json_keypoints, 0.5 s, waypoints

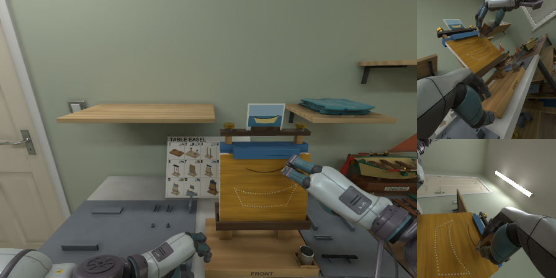R 659 -220 1139, 96 14 -25, 8 70 71, 18, tips 21 40 152, 33 78 154, 9 78 154. L 613 34 892, 38 -37 -85, -60 60 -53, 38, tips 22 -29 154, 34 -87 155, 9 -87 155. Base. Head 0 20. Camera 242 0 1390, 94 0 -34, 0 -100 0
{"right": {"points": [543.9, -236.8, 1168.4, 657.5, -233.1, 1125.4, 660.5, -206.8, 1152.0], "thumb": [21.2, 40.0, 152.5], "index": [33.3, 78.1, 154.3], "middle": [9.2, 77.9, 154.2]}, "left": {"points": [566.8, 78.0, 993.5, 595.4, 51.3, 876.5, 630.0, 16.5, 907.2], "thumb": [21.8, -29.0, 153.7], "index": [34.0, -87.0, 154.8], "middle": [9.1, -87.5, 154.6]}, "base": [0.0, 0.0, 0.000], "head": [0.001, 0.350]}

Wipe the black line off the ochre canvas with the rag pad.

{"right": {"points": [566.1, -231.5, 1164.6, 680.1, -221.2, 1126.9, 681.8, -205.5, 1143.2], "thumb": [24.0, 70.6, 140.5], "index": [30.8, 60.6, 148.4], "middle": [8.0, 61.4, 147.1]}, "left": {"points": [566.9, 78.3, 993.5, 595.6, 51.6, 876.5, 630.1, 16.9, 907.1], "thumb": [21.6, -29.1, 153.7], "index": [34.0, -86.3, 154.8], "middle": [8.9, -87.9, 155.1]}, "head": [-0.002, 0.351]}
